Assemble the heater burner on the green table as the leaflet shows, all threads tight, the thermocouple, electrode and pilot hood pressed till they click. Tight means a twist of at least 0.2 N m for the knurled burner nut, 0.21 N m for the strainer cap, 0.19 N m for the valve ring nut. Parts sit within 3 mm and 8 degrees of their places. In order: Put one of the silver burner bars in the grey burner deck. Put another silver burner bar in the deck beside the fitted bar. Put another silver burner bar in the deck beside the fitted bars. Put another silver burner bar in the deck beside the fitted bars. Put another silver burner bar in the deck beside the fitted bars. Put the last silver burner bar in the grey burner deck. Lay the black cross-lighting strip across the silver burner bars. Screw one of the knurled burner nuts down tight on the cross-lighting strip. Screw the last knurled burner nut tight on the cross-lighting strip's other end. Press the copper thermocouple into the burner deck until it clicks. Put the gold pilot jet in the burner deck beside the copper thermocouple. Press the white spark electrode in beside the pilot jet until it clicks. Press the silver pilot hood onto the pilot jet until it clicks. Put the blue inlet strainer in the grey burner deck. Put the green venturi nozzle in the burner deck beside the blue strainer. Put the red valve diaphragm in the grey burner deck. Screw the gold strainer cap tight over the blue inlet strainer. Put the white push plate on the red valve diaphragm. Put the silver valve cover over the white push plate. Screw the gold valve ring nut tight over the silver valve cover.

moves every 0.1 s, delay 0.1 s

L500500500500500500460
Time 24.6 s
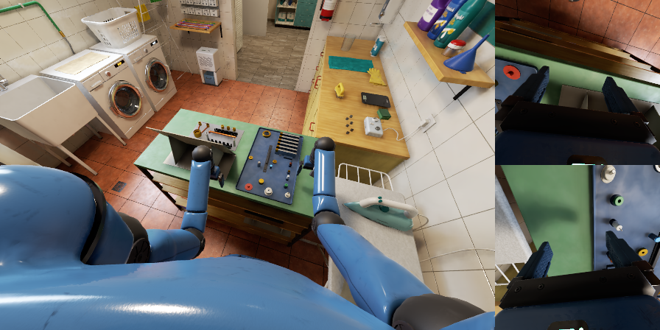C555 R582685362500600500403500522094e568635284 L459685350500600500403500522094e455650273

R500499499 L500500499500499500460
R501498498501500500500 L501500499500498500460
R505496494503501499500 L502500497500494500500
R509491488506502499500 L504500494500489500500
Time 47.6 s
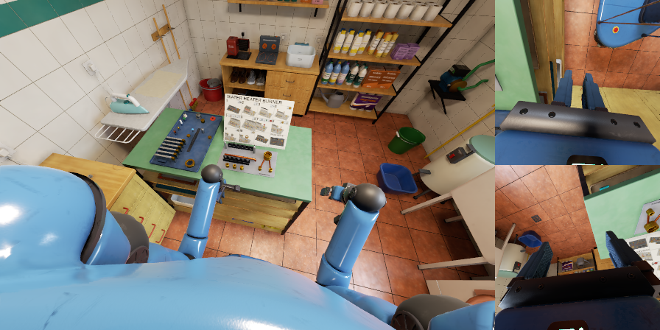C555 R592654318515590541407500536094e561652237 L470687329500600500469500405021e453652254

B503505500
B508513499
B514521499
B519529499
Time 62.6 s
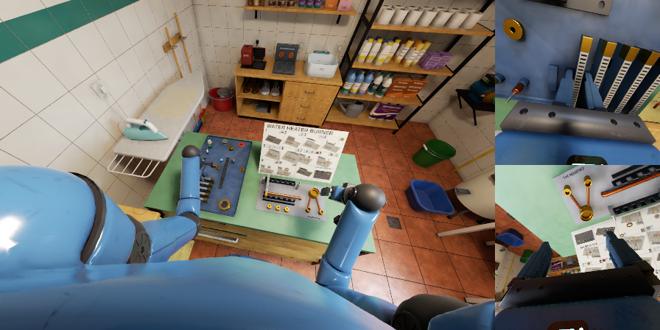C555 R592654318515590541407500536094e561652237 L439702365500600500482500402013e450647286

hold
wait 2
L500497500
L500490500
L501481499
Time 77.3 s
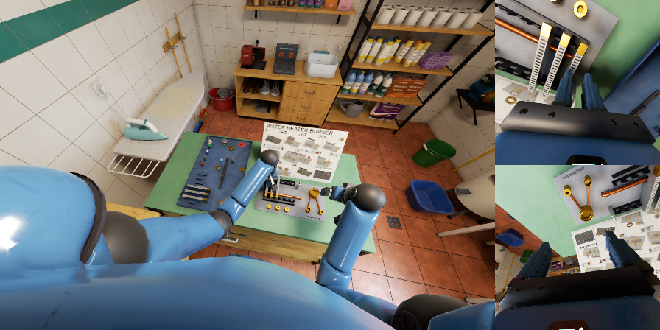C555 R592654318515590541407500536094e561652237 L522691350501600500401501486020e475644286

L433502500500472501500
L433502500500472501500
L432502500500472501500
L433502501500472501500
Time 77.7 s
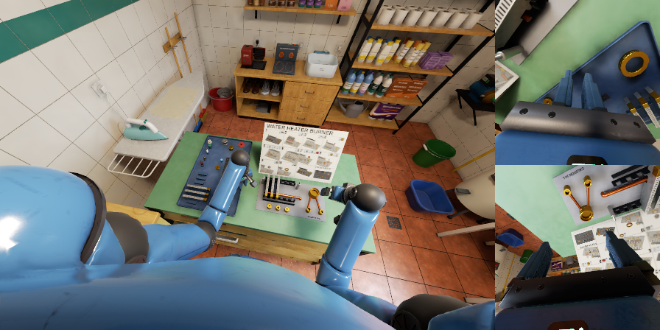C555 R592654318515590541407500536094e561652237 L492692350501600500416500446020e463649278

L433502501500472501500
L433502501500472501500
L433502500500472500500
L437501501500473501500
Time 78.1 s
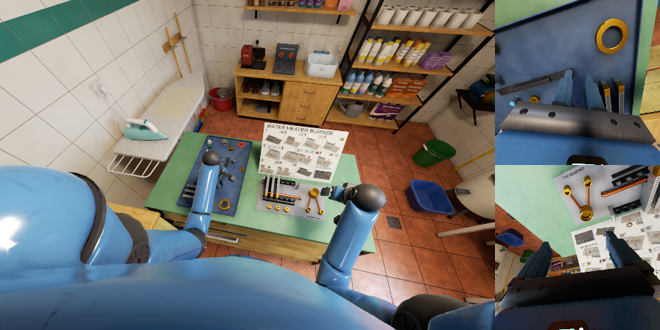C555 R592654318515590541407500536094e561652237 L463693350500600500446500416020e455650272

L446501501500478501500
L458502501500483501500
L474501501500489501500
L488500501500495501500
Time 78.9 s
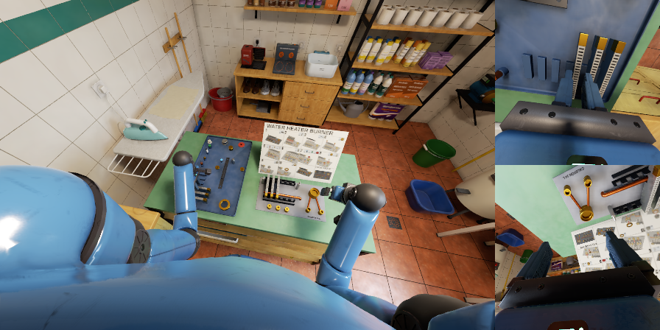C555 R592654318515590541407500536094e561652237 L436694350500600500481500402020e450650273

L500505501500499500500
L501511501
L501516500500499500500
L501517500
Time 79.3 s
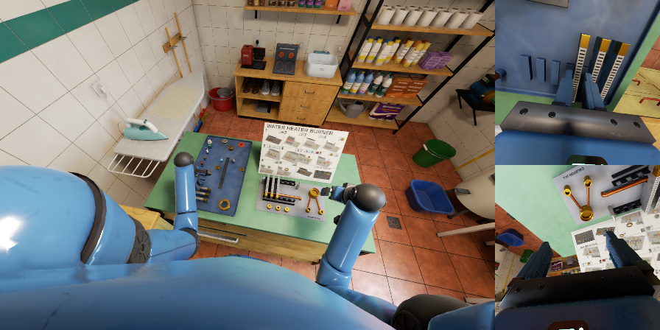C555 R592654318515590541407500536094e561652237 L437697351500600500482500402020e451650273

L500512500
L500506500
hold
hold
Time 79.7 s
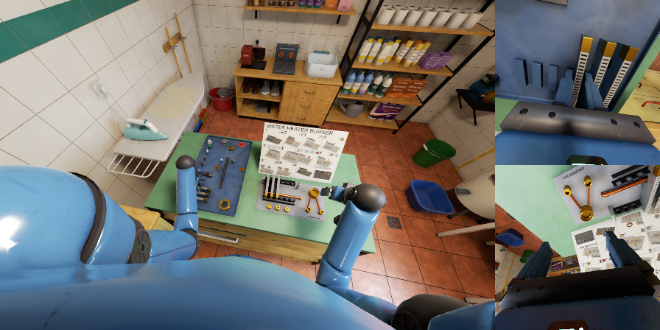C555 R592654318515590541407500536094e561652237 L437702351500600500483500402020e451650272

hold
L500500499500500500480
hold
hold
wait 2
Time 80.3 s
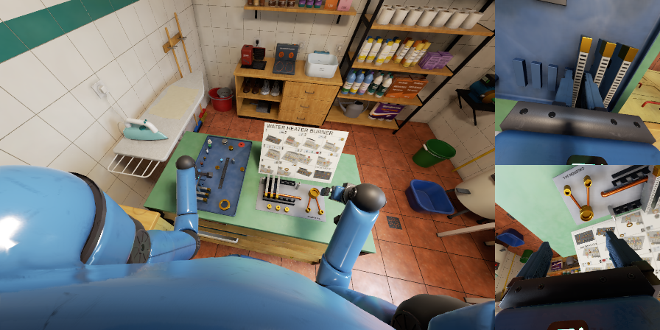C555 R592654318515590541407500536094e561652237 L437702350500600500483500402013e451650272

hold
R501500499 L500499500
R503500498500501500500
R510499496500503500500 L500494500
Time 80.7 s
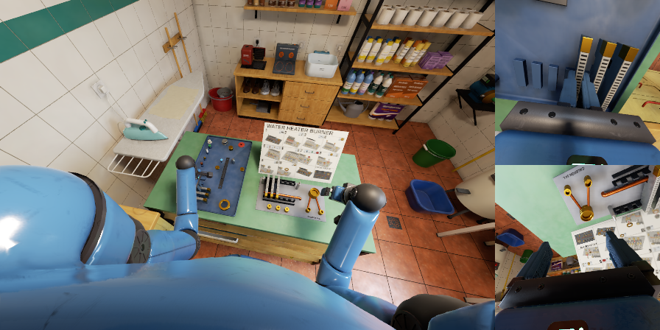C555 R592654318515590540407500536094e561652237 L437702350500600500483500402011e451650272

R519499492500507500500 L500486500
R530500485500511500500 L504473500500501500500
R540500478500514500500 L511458499500504500500
R545500473500516500500 L525459499500510500500
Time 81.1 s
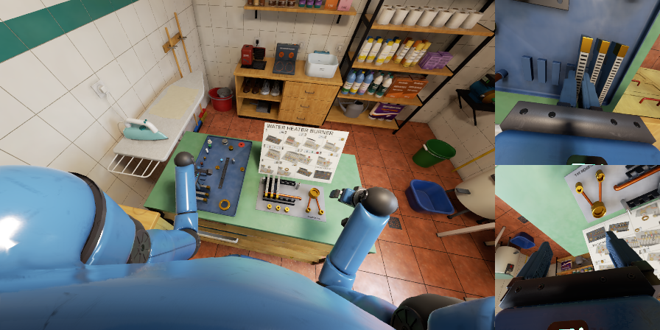C555 R603654313520590538412499548094e562652236 L438693350500600500481500402011e451650273

R545500469500517500500 L542477499500517500500
R539500470500515499500 L555491499500522500500
R529500475500512499500 L562497499499524500500
R519500483499508499500 L565498499499525499500
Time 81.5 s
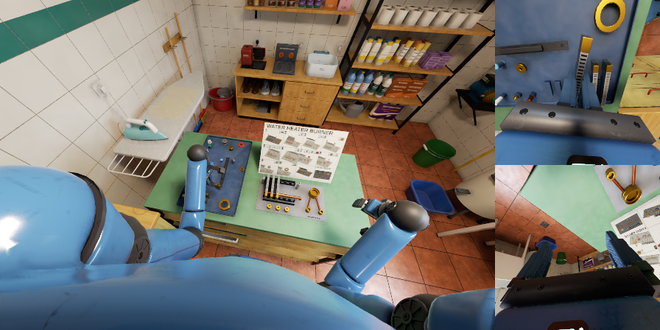C555 R620654301528590533425499566094e562652236 L457684350499600500456500410011e454650274

R510499491499505500500 L565498499500526499500
R504499496 L564497499500526499500
L564495499500526499500
L566493500500526499500
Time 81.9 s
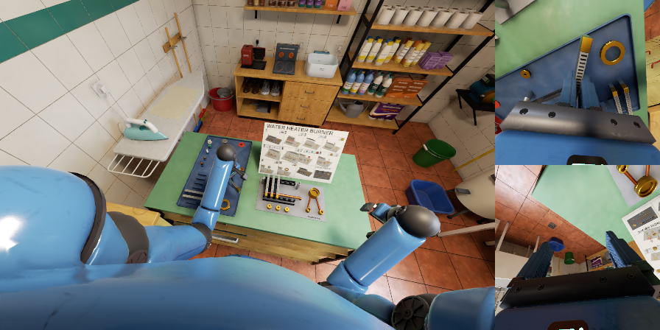C555 R624654297530590531430499571094e563652236 L486683350499600500425499434011e460649277

R500500500 L566491499500526499500
L565491499500526499500
L565494499500526499500
L565497499500526499500
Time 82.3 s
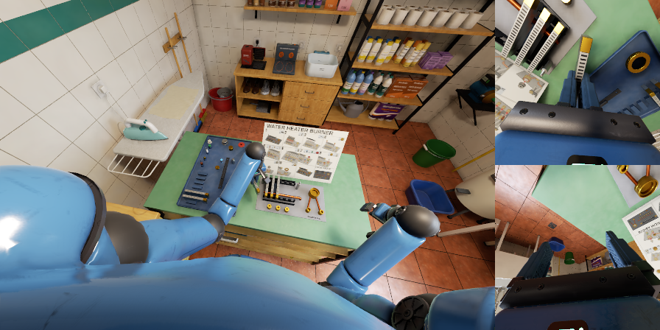C555 R624654297530590531430500571094e563652236 L514679350500600500405500468011e471645285

L565498499500526499500
L561502499500524499500
L553509500500521499500
L539517500500516499500
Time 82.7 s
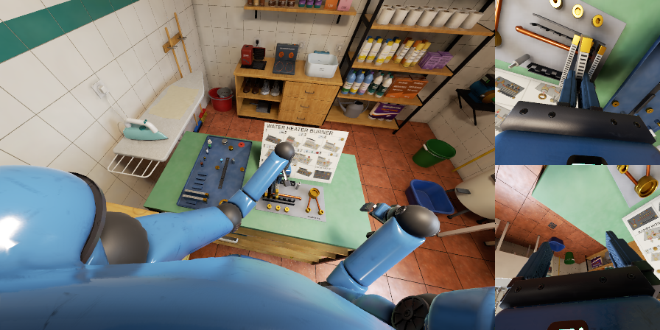C555 R624654297530590531430500571094e563652236 L541680349500600500400500504011e486638291

L524524500501510499500
L512524500
L504517500500501500500
L500508500500501500500
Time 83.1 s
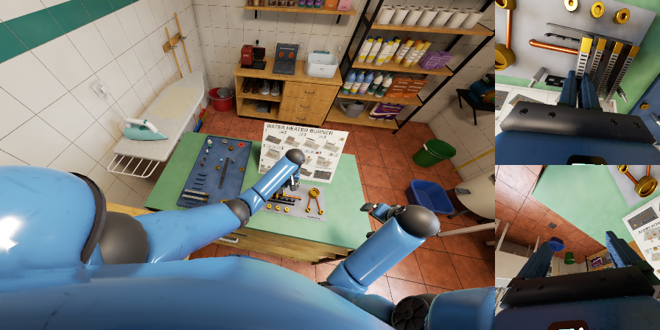C555 R624654297530590531429499571094e563652236 L550689349500600500401500517011e493634294

hold
hold
hold
hold
L500506500
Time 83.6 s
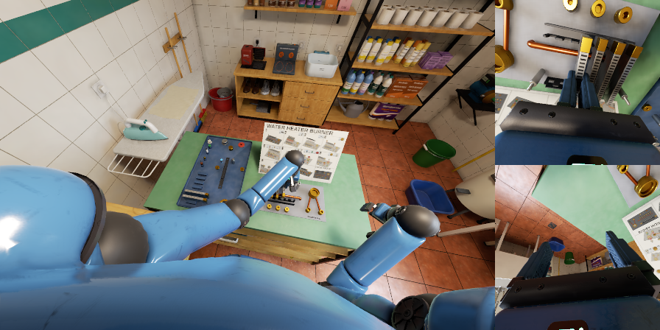C555 R624654297530590531429499571094e563652236 L550691349500600500402500518011e493634294

L500511500
L500513500
L500513500
L500510500
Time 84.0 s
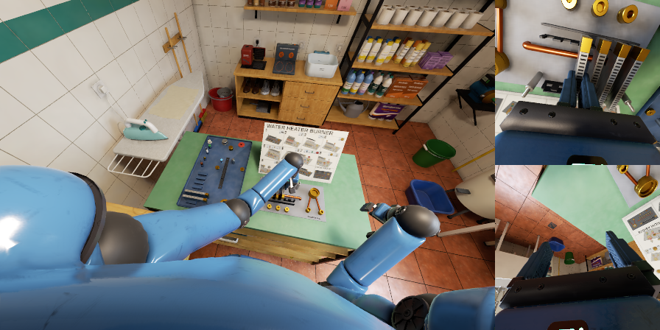C555 R624654297530590531429499571094e563652236 L551696349500600500402500518011e493633294

L500504499
L500501499
hold
hold
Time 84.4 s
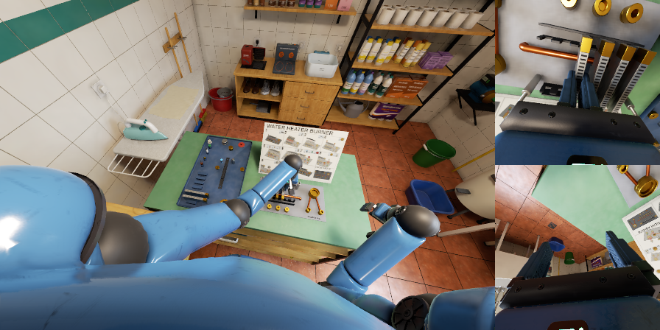C555 R624654297530590531429499571094e563652236 L551698349500600500402500518011e493634294

L500500500500499500510
L500500500500499500509
hold
hold
hold
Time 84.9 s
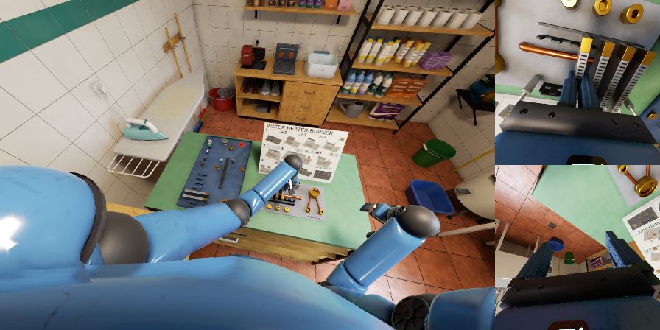C555 R624654297530590531429499571094e563652236 L550698349500600500401500517017e493633294

hold
L500498500
L499491500
L499484500
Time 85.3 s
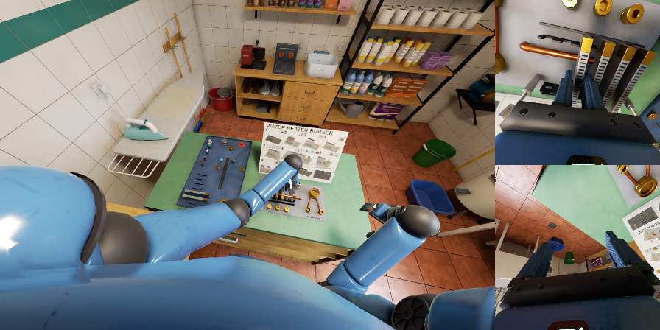C555 R624654297530590531429499571094e563652236 L550697349500600500401500517020e493633294

L499484500
L497488499500499500500
L487494499500495500500
L475499499500491500500
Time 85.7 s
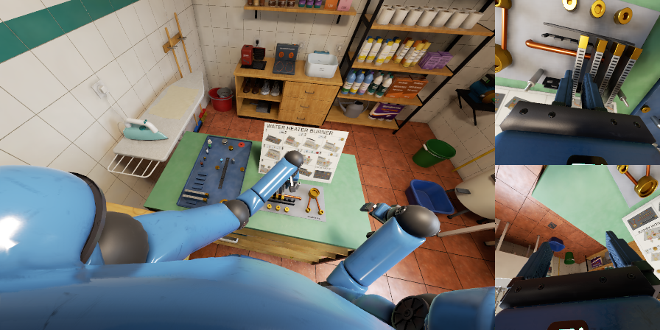C555 R624654297530590531429499571094e563652236 L549691349500600500401500515020e492634293

L458501498500484500500
L445501497500479500500
L437502496500476500500
L435502496499475500500
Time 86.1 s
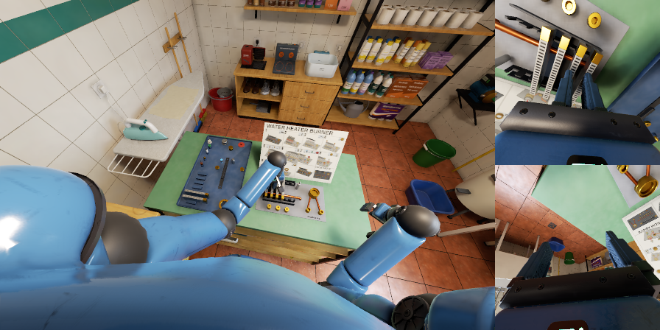C555 R624654297530590531429499571094e563652236 L529691348500600501401501489020e481642288

L434502497499474500500
L434502497500474501500
L434502497500474501500
L434502497500475501500
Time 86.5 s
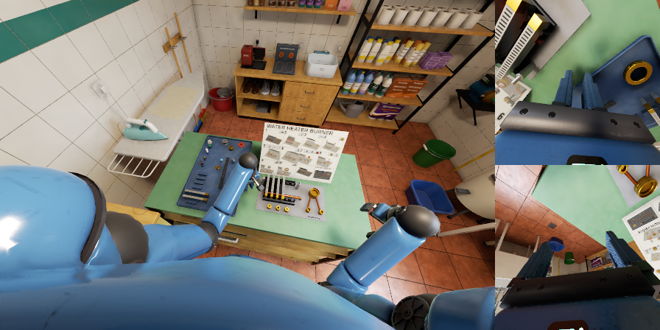C555 R624654297530590531429499571094e563652236 L501692347501600500412501452020e466648278

L434502497500475501500
L434501497500474501500
L434501497500474501500
L434502496500475501500
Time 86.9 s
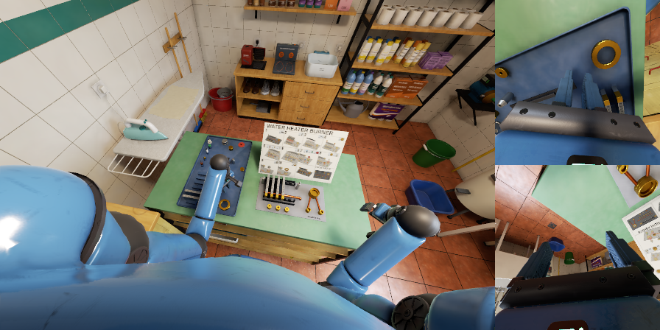C555 R624654297530590531429499571094e563652236 L472693345501600500437501422020e457651269

L435502497500475501500
L438502497500476501500
L447502498500480501500
L459501498500484501500
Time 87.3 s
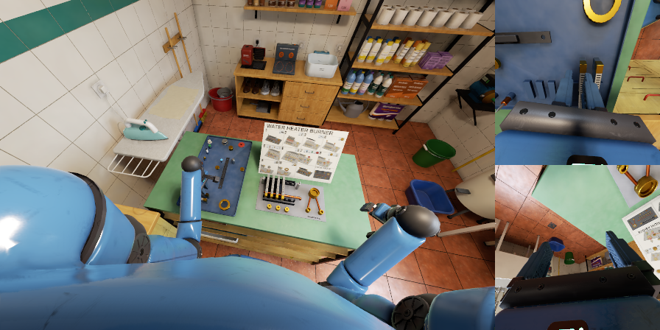C555 R624654297530590531429499571094e563652236 L444693343501600500469500405020e453651265

L475500500500490501500
L488500500500495501500
hold
L499500500
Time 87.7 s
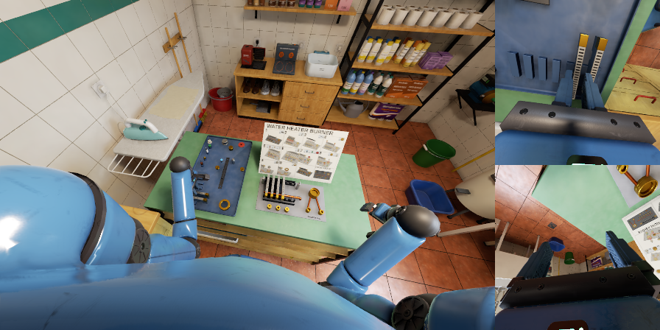C555 R624654297530590531429499571094e563652236 L435694343500600500482500402020e452651266

hold
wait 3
L499500501
hold
hold
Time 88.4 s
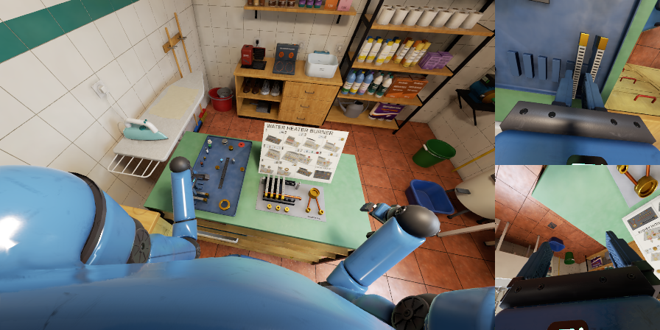C555 R624654297530590531429499571094e563652236 L435694343500600500481500402020e451651266

hold
L501505500
L501511500500499500500
L501516499
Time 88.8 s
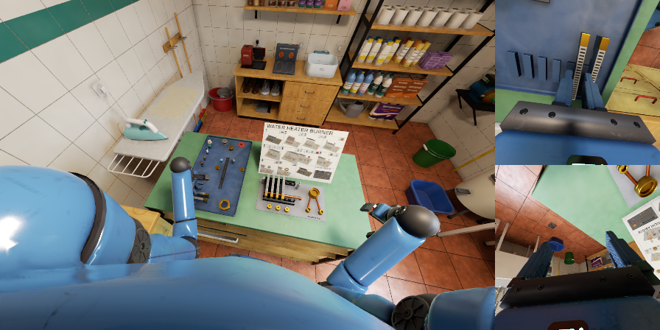C555 R624654297530590531429499571094e563652236 L435695343500600500482500402020e451651266

L501517499
L500512500
L500506500
L500502500
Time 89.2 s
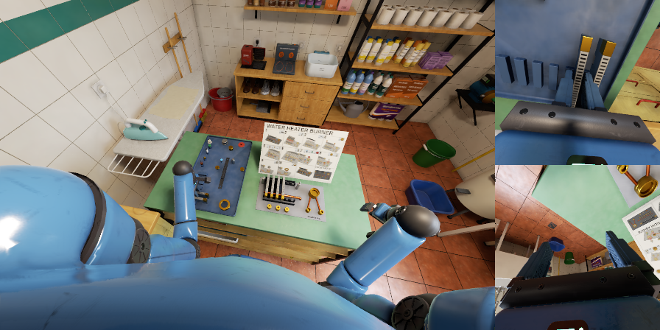C555 R624654297530590531429499571094e563652236 L435701343500600500482500402020e452651265

hold
hold
L500500500500499500480
hold
hold
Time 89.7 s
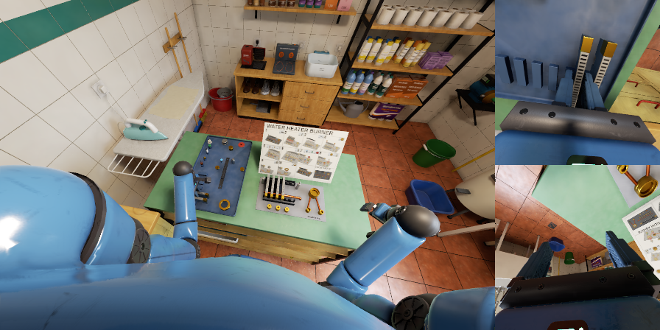C555 R624654297530590531429499571094e563652236 L435702343500600500483500401020e452651265

hold
hold
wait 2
L500499500
L500497500
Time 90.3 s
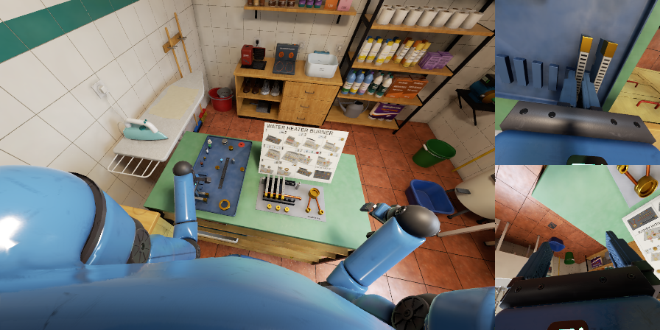C555 R624654297530590531429499571094e563652236 L435702343500600500483500401011e452651265

L500490500
L501481500500501500500
L508466500500503499500
L518456500500507499500
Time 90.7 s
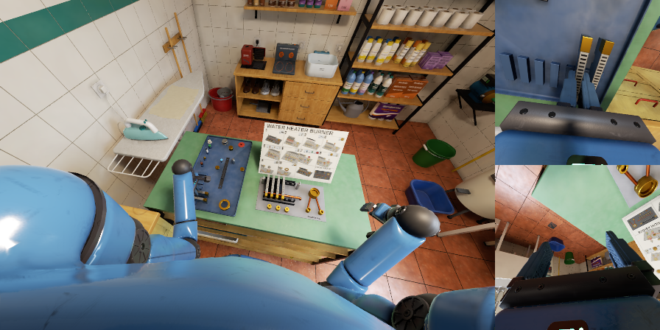C555 R624654297530590531429500571094e563652236 L435698343500600500483500402011e452651266

L536468501499513500500
L553488502499519500500
L564498502500524500500
L569499502500526499500
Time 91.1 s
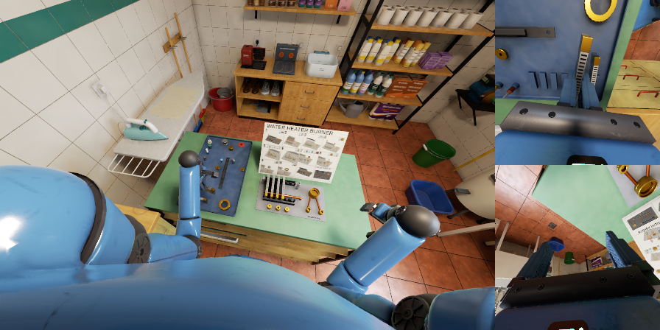C555 R624654297530590531430500571094e563652236 L450685344500600500465500406011e453651268

L570498503500526499500
L570497503500526499500
L571495502500526499500
L571493502500526499500
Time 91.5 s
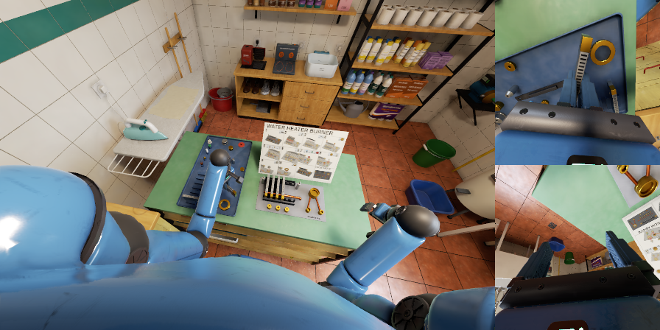C555 R624654297530590531430500571094e563652236 L480684345499600500432500427011e459650272

L570490502500526499500
L570489503499526499500
L571491503499526500500
L571494502500526499500
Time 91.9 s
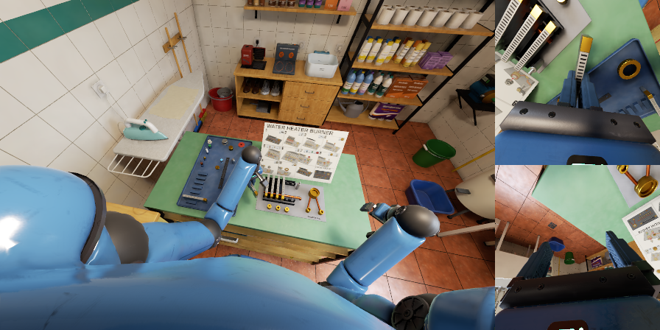C555 R624654297530590531430500571094e563652236 L507681346500600500411500454011e470646282

L571496502500526499500
L568499502500525499500
L561505502500522499500
L551513501501519499500
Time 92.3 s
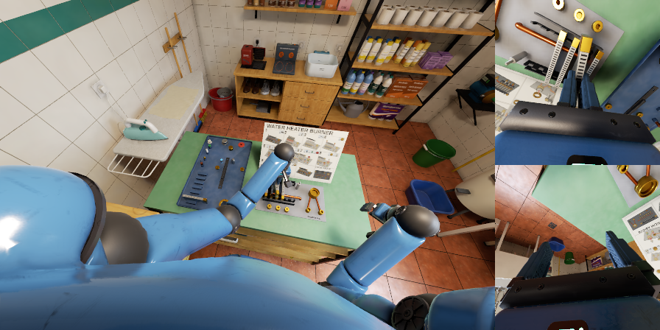C555 R624654297530590531430500571094e563652236 L541679348499600499400499496011e487638291

L535521501501513499500
L520526501500507499500
L508521500500503499500
L502512499
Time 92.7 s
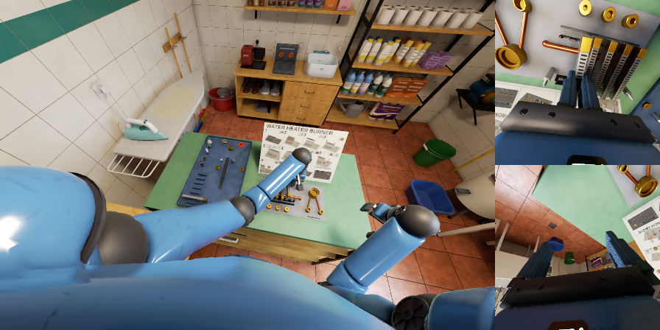C555 R624654297530590531429499571094e563652236 L556688348499600500401499516011e497630295

hold
L500501500
hold
hold
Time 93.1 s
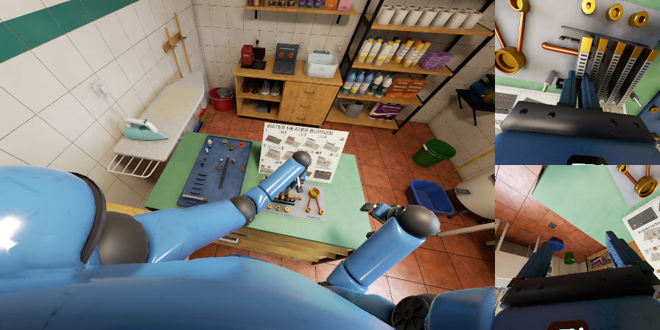C555 R624654297530590531429499571094e563652236 L557691348500600500401500517011e498630295

L500505500500501500500
L500511499
L499513499
L500513500
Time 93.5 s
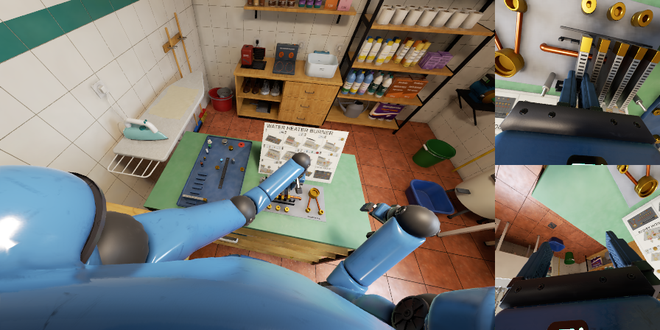C555 R624654297530590531429499571094e563652236 L557694348500600500402500518011e498630295

L500510500
L500505500
hold
hold
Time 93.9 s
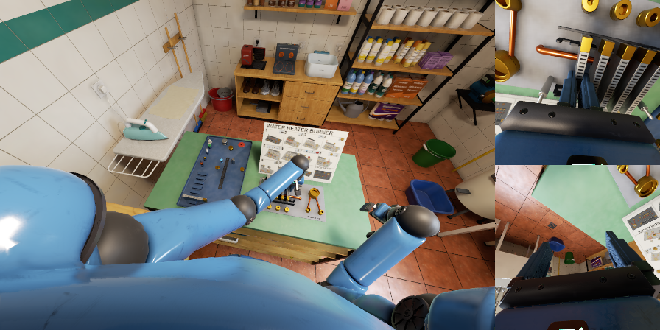C555 R624654297530590531429499571094e563652236 L557698348500600500402500517011e498630295

L500500500500500500510
L500500500500500500509
hold
hold
L500498500
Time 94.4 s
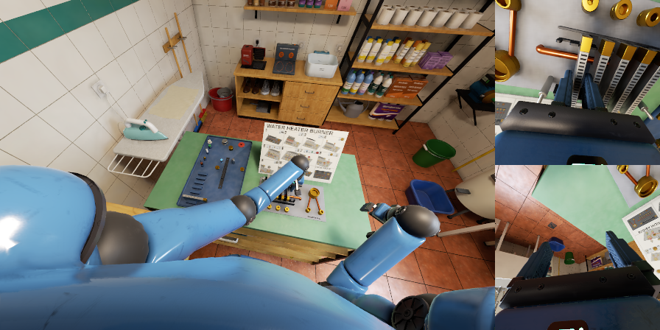C555 R624654297530590531429499571094e563652236 L557698348500600500402500517020e498630295

L500490499
L500484499
L499484499
L496489499500499500500
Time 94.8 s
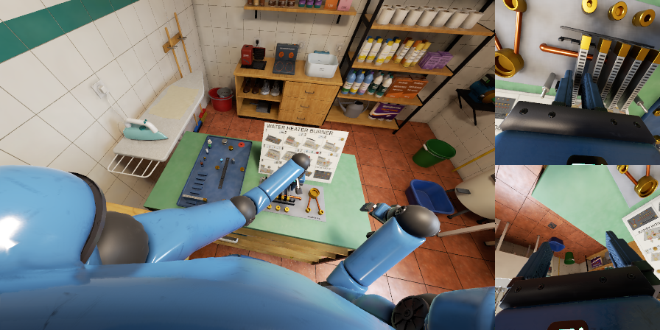C555 R624654297530590531429499571094e563652236 L557694348500600500402500517020e498630295

L487495499500495500500
L476499498500491500500
L460500497500486500500
L447501495500481500500
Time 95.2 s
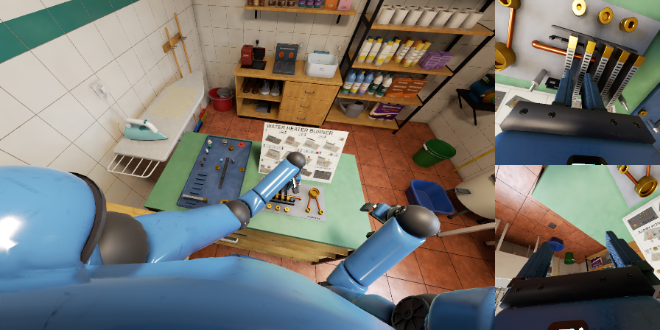C555 R624654297530590531429499571094e563652236 L550691348500600500400500508020e493634293

L440502494499479500500
L438502494499478501500
L437502494500477501500
L437502494500477501500
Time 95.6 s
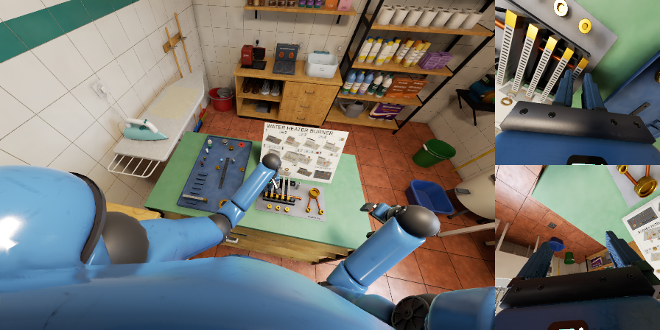C555 R624654297530590531429499571094e563652236 L524692345500600500403500476020e477644284

L437501494500477501500
L437501494500477500500
L437502494500477500500
L437502494500477501500
